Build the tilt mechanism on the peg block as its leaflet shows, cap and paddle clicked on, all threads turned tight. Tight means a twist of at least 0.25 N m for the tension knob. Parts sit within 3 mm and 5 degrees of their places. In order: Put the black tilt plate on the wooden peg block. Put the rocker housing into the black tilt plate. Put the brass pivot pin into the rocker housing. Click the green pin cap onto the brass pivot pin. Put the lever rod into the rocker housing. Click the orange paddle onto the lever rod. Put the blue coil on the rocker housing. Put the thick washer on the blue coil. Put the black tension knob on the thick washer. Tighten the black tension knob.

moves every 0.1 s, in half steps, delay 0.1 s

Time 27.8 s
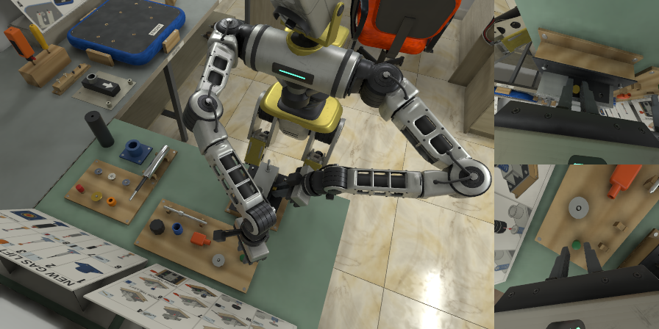C555 R498714322484598494462500593028e473638385 L522708371437573527461500408015e626651346

hold
hold
R498510500
R496522499
R496528499500500498500 L498500500
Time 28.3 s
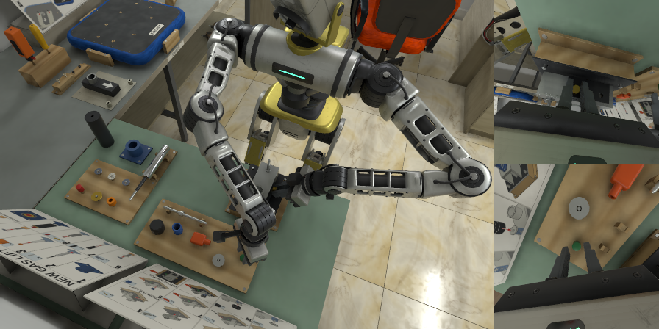C555 R497716322484598494462500593028e473638385 L522708371437573527461500408015e626651346

R500526498
R500516498
R500508500
hold
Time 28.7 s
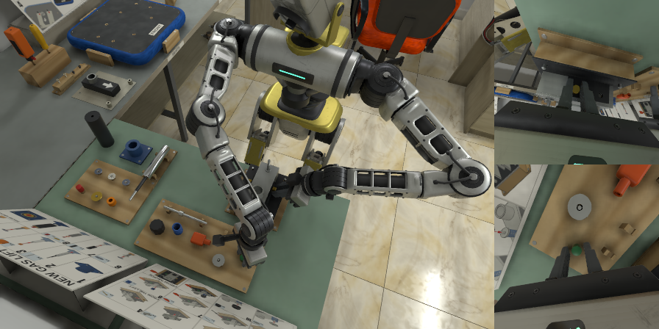C555 R497720322485599494462500593028e474642385 L522708371438573527461500408015e626651346

hold
R500500500500500500472
hold
hold
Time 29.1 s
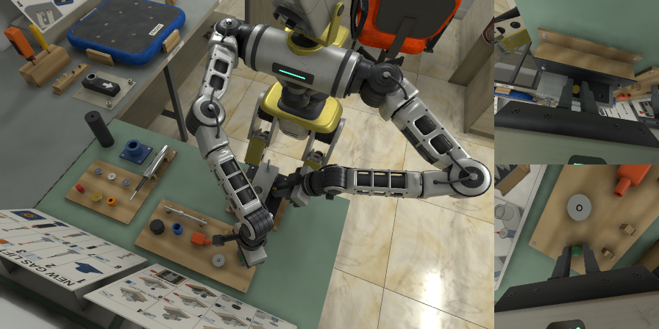C555 R497720322485599494462500593017e474642386 L522708371438573527461500408015e626651346

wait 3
R500490502500502498500
R499476506501504494500
R499454520508512479500
R496438540512520461500
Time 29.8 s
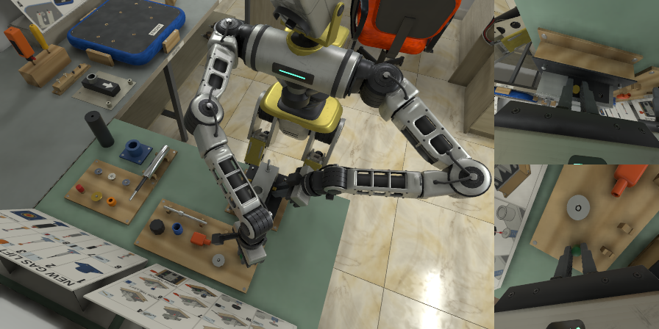C555 R497718322486599494463500593017e472641386 L522708371438573527461500408015e626651346

R489436567515528446500
R485444593517532436500
R483456607514534429500
R482470613510534427500
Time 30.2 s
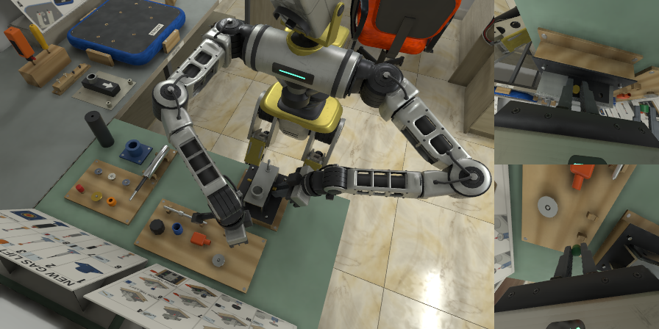C555 R495705336522598503482501598017e448636395 L522708371437573527461500408015e626651346

R483482617504534426500
R485490615500534427500e402562666
R490498612496534426500e431564673
R499508607492534428500
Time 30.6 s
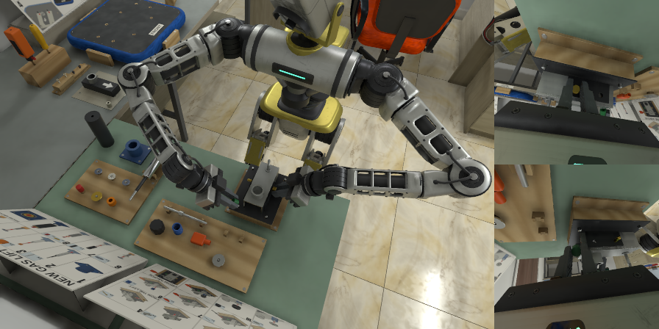C555 R492701360568573493508501600017e422647426 L522708371437573527461500408015e626651346

R513520591487532433500
R525526569485530441500
R530526539487524455500e518554566
R528520515491516470500e518542529
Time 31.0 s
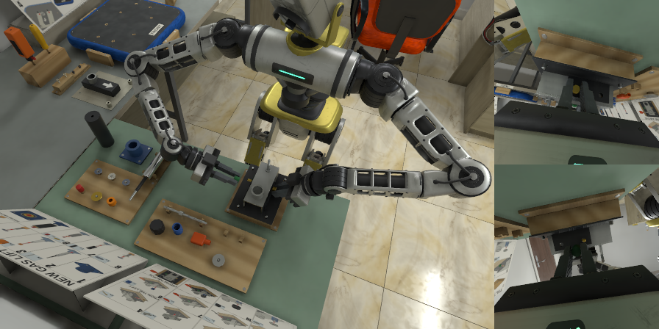C555 R494704379590532470532500595017e418661458 L522708371438573527461500408015e626651346

R516512503494508485500e513526510
R506506501
hold
hold
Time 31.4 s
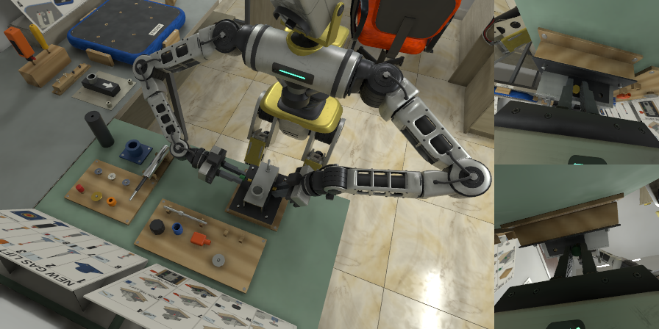C555 R498707381591517462539500592017e421667462 L522708371438573527461500408015e626651346

R504498499
R509496497500500498500
R511498498
R509500497
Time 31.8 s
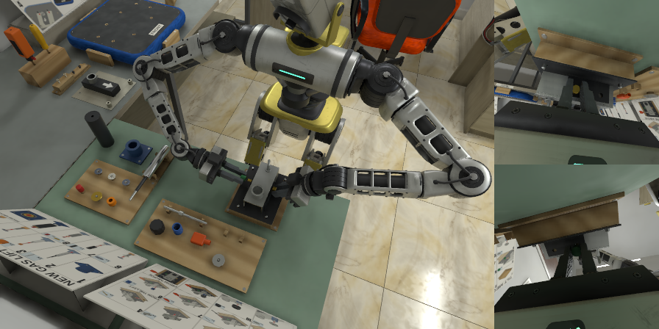C555 R499706381591517462539500592017e421667461 L522708371437573527461500408015e626651346

R513500496
R517500493
R520500491 L498500502
R517500493 L496500501
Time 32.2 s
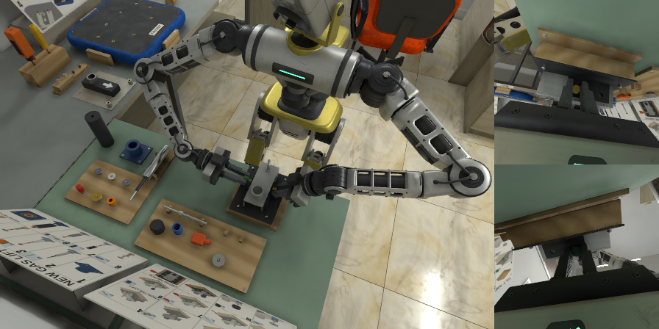C555 R502706379591516462539499592017e422669459 L522708371437573527461500408015e626651346

R515500494 L493500503
R517498495498500500500 L491498505
L491498505500500502500
hold
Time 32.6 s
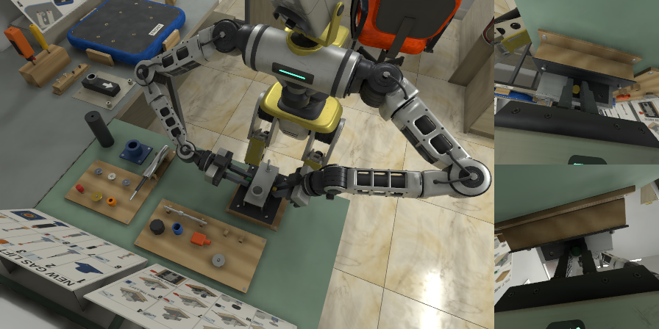C555 R503707379591517461539500592017e422669458 L523709370438574526461501408015e626651346

R509498497 L491498505
R504498501 L493498503
R498500502 L495498503
R495500503 L498500502
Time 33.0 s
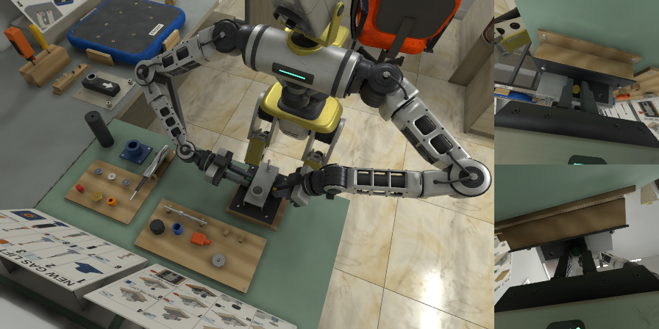C555 R503706379591517461539500592017e422669459 L523708370438574526461500408015e626651346

R495500503
L500500500
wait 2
R498500502 L500500500500500500516
R500500500500500500513
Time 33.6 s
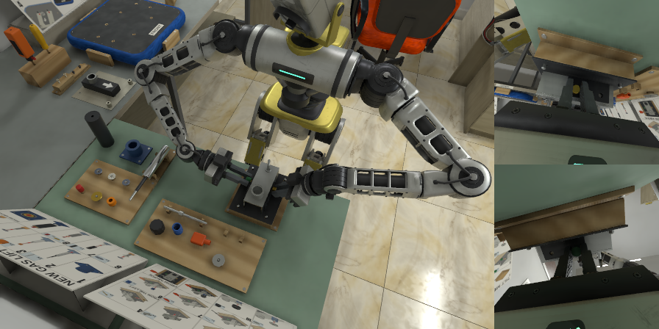C555 R503706379591516461539500592017e422669459 L522708371437573526461500408015e626651346

R502500500
hold
hold
hold
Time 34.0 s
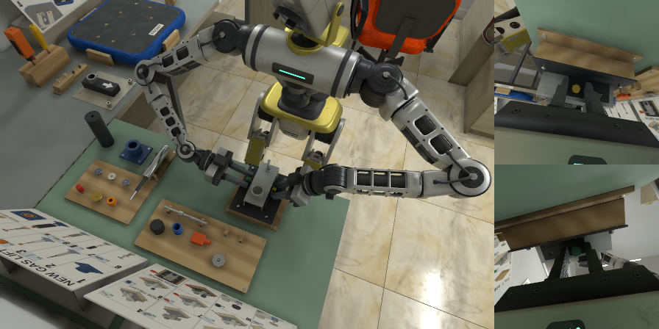C555 R503706379591516461539500592030e422669459 L522708371437573526461500408031e626651346

hold
L502498500
L507490497
R498500500 L515478492
R487498504 L535458485
R470494509502500502500 L550444480
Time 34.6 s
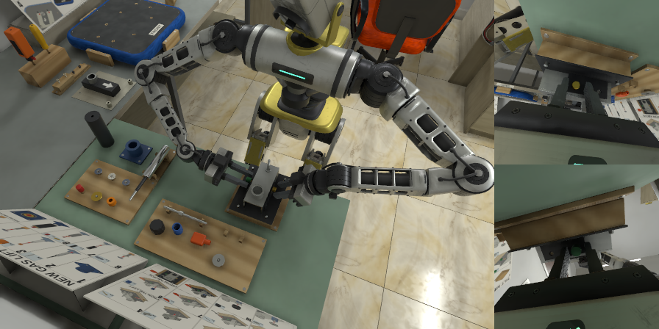C555 R503706379591516461539500592030e422669459 L525705369437573526461500408031e628650347

R442486507506500511500 L548446481
R415480498509500522496 L537458486
R394484479511500530500 L519478493
R387494459516500537500 L507494497
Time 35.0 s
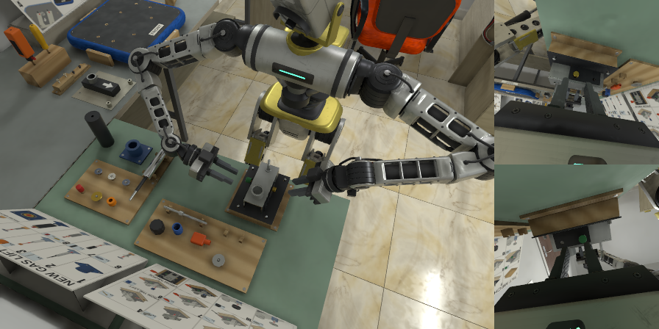C555 R489703379588528462539500592026e419662463 L534695366437573526461500408031e639643354

R386504443518500539500e487456457
R387514433518500539500e492466438
R392524428516500539500
R402530431516500537500
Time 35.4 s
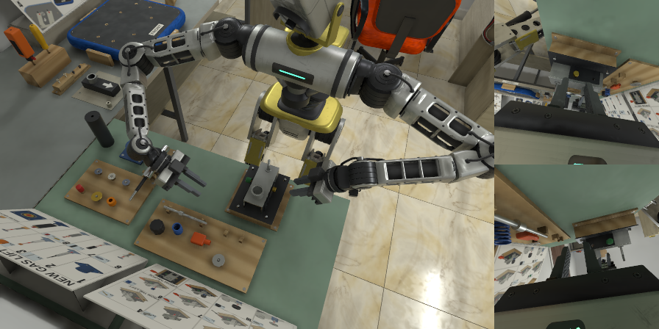C555 R464705367576556468539500592026e416652455 L534695366437574526461500408031e640642355

R424530445513500531500
R450526461509500522500
R477518480504500513500
hold
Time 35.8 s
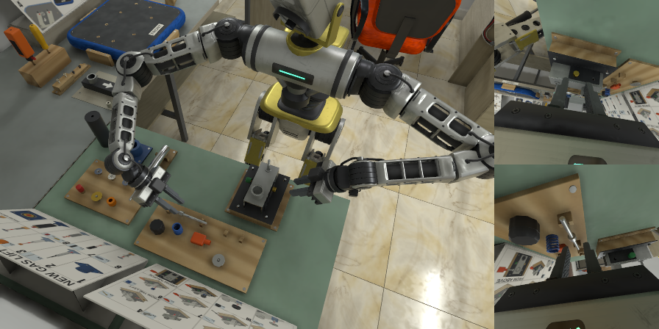C555 R449710357564572474539499592026e417650441 L534694366437574526461500408031e640642355

hold
hold
R502508498
R502518498
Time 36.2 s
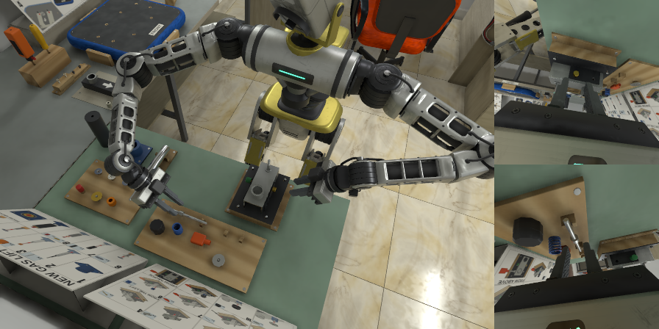C555 R449711356563573473539500592026e418650440 L534694366437573526461500408031e640642355

R504526499498498500500
R504530499
R502528498
R500520498
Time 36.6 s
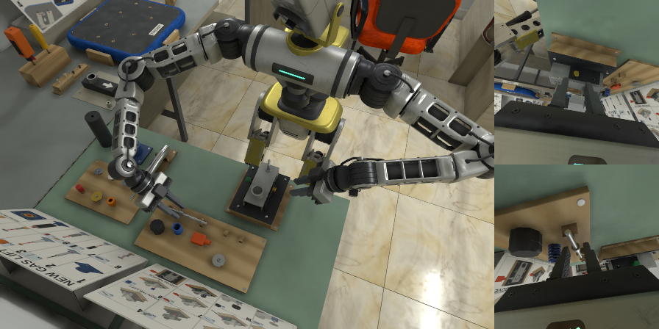C555 R450717356563573473538500592026e418653439 L534694366437573526461500408031e640642355

R500512500
R500506500
hold
hold
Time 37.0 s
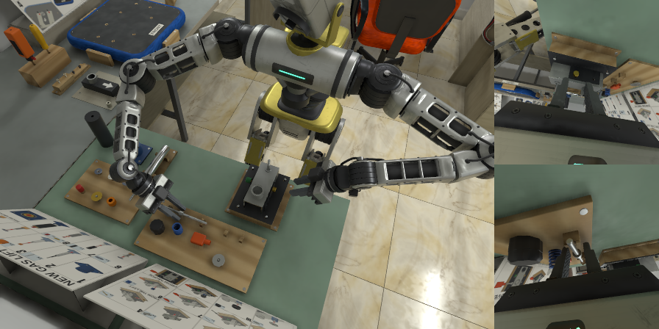C555 R450719356563573473538500592026e419654438 L534694366437573526461500408031e640642355

R500500500500500500474
hold
hold
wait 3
R502490500
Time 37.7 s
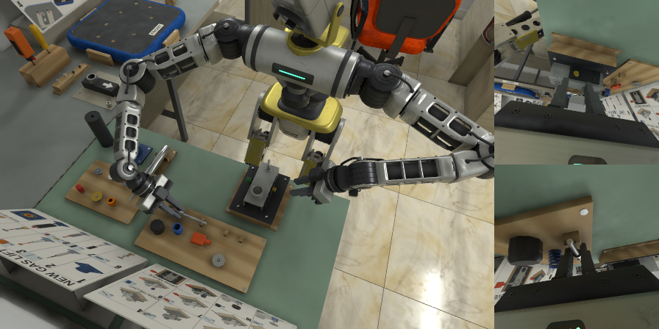C555 R450719356563573473538500592015e419655438 L534694366437573526461500408031e640642355

R504476503
R512456512
R528442525
R553444545e483462544
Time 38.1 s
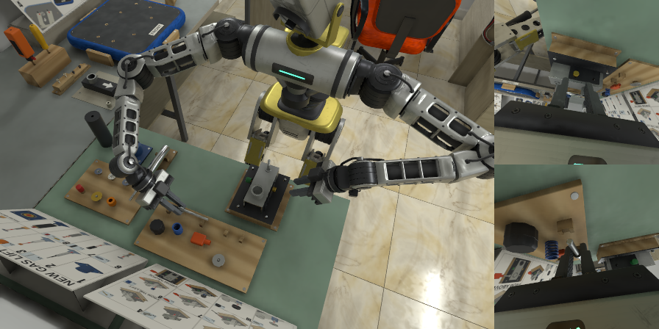C555 R452712358563573473539501592015e418652440 L534695366437573526461500408031e640642355

R573460563502500498500
R586484569
R589504565
R573512546
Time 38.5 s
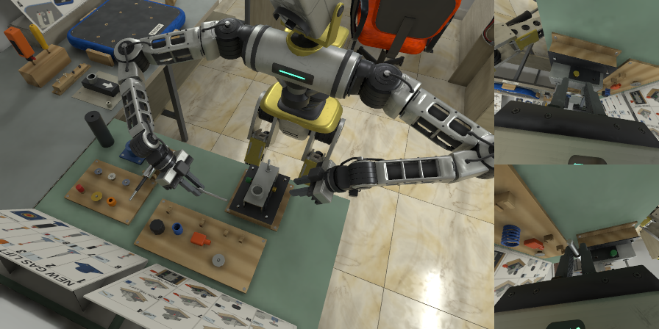C555 R468706370563573474539500592015e415646451 L534694366437573526461500408031e640642355

R552512529
R526508512
hold
hold
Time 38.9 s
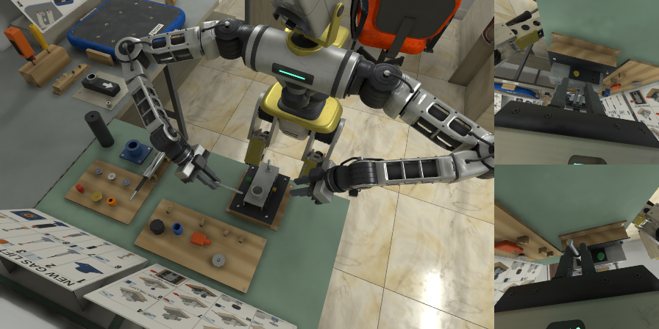C555 R477708376563573474539500592015e415647453 L534694366437573526461500408031e640642355

hold
R502502498
R507504497
R509502497
R509500495
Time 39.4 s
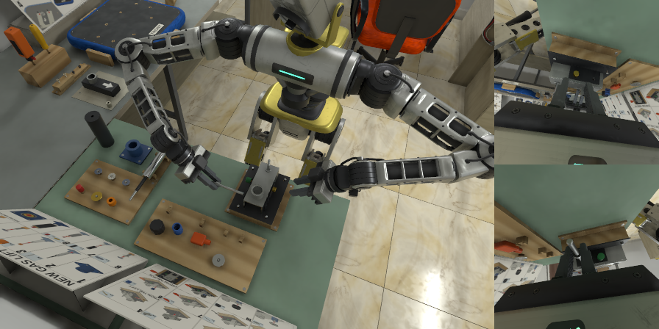C555 R478708375563573474539499592015e415647453 L534694366437573526461500408031e640642355

R513498494
R522500491
R533500487
R541500482
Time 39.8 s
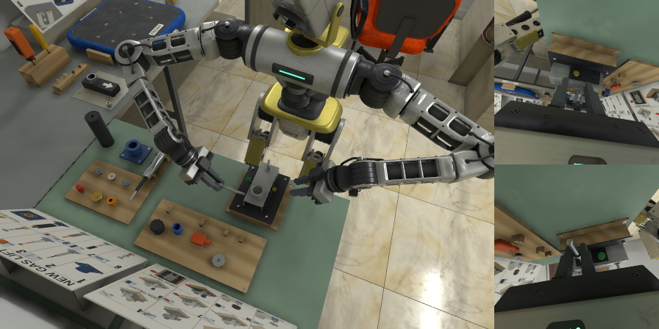C555 R481709374563573474539499592015e415647450 L534694366437574526461500408031e640642355

R546498481
R546500481
R539500484
R531500487e507496471
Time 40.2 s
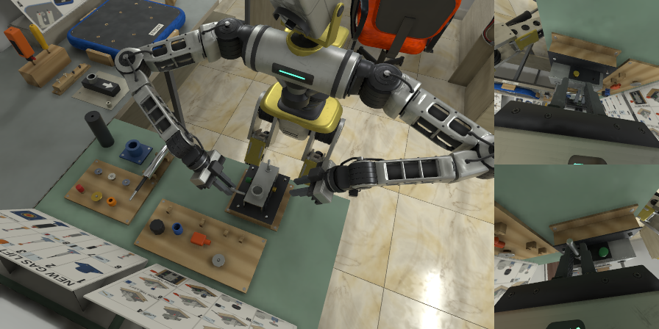C555 R490709370563573474539499592015e417649442 L534695366437574526461500408031e640642355

R524500488
R522498489
R517500493
R513500496
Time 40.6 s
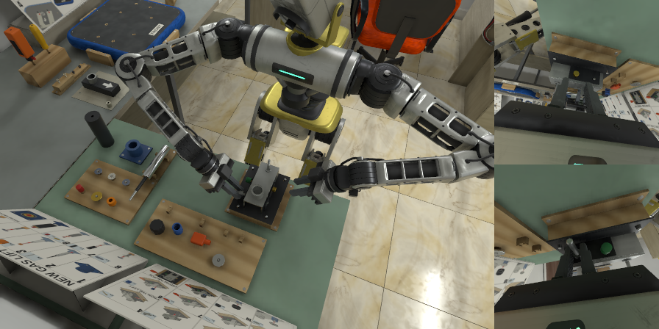C555 R496709367563573474539499592015e418648436 L534695366437574526461500408031e640642355

hold
hold
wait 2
R500500500500500500516
hold
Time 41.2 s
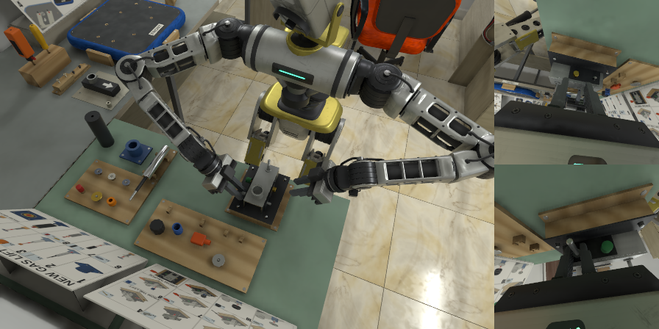C555 R498709367563573474539499592015e419648435 L534695366437573526461500408031e640642355

hold
hold
R498494500
R496482501
